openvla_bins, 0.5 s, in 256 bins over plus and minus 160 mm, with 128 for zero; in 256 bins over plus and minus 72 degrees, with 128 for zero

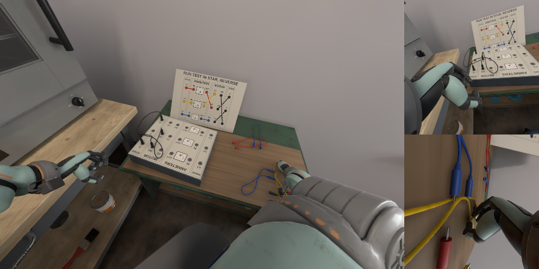R 422 185 691, 55 41 72, -26 -74 62, 2, tips 14 30 91, 15 52 93, 5 37 62. L -280 106 393, 38 55 74, 17 75 -64, 11, tips 14 -22 90, 14 -57 92, 6 -36 62. Base. Head -36 41. Camera 613, 9 -66 -75

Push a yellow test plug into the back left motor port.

128 128 128 128 128 128 1 128 133 125 129 123 125 128 128 124 128 128 128 128 128 128 36 128 128 128 128 128 128 128 128 128 128 128 128 128 128
